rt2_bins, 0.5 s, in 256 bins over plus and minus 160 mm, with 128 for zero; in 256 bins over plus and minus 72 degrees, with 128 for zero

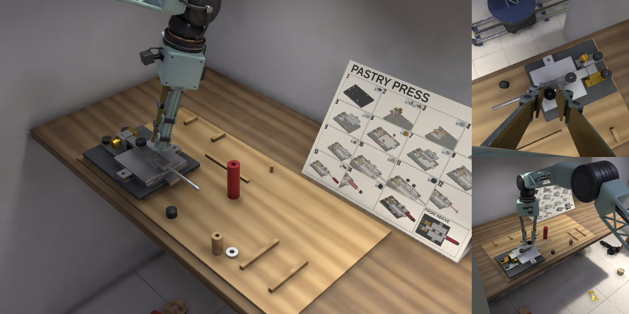R 987 -1 121, -26 13 -96, 51 86 -2, 26. Base. Camera 382 -864 844, 56 57 -60, 71 -70 0

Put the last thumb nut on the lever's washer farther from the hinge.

0 118 128 128 132 129 139 229 128 128 128
